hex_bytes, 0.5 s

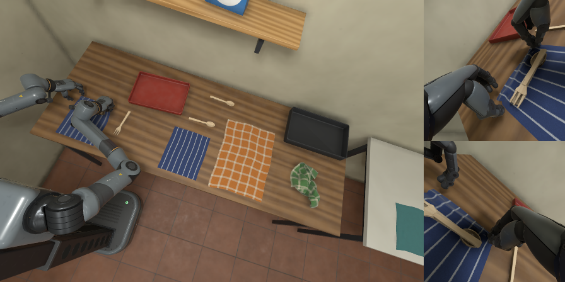R -459 1107 558, 0 100 1, 30 -1 95, 0, tips 17 41 123, 24 49 125, 6 48 124, -14 43 56. L -632 1097 627, 1 100 0, -72 1 -69, 43, tips 16 -17 124, 26 -77 125, 6 -76 125, -13 -41 67. Base. Camera 1146, 11 94 33, 99 -11 0

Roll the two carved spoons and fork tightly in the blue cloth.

800800800800800800FFF8008008008008008008008008008008008008207AA7EB7FE819BE78FE800800800800800800800800800800800800800800800
